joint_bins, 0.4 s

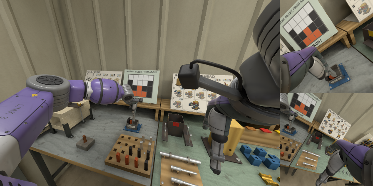R joints 151 29 -82 125 -92 98 -84, 409 -17 1103, 0 0 -100, 100 0 0, 96, tips 15 -12 123, 21 106 124, 4 106 125, -13 107 122. L joints -39 130 56 79 71 -49 58, 669 361 922, 4 5 -100, -95 -30 -5, 2, tips 15 -34 124, 16 -58 126, 7 -45 64, -10 -43 56. Torso joints 360. Base. Camera 188 46 1280, 82 46 -34, 49 -87 0

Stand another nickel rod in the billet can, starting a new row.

129 128 129 128 129 129 128 255 128 128 128 128 128 128 128 128 128 128 128 128 113 149 134 75 156 137 91 0 128 128 128 128 128 128 128 128 128 128 128 128 127 128 128 128
